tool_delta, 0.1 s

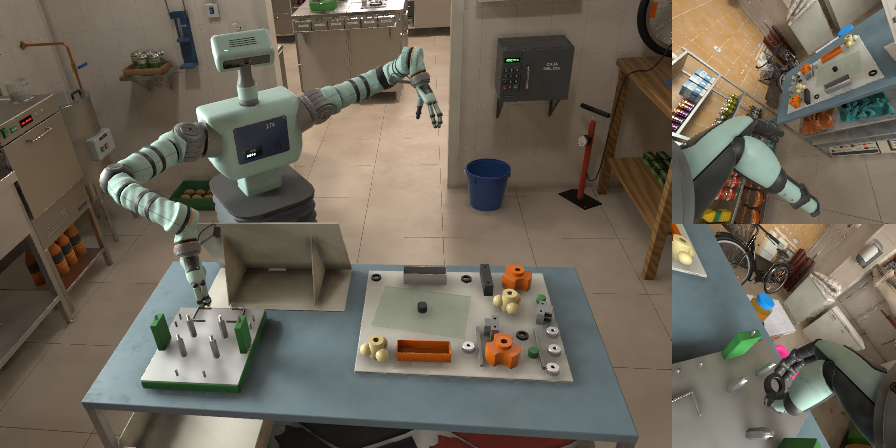R -400 843 1051, 1 100 1, 25 0 -97, 25, tips 12 20 104, 20 57 105, 5 58 105. L 239 674 1676, 0 100 0, -48 0 88, 81, tips 13 10 103, 18 -89 104, 3 -89 105. Base. Camera 1003, -5 53 85, 100 9 0

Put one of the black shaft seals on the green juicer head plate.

R467485518500500502485t500504499i500498500m500499500 L501501499500500500500 B500500500
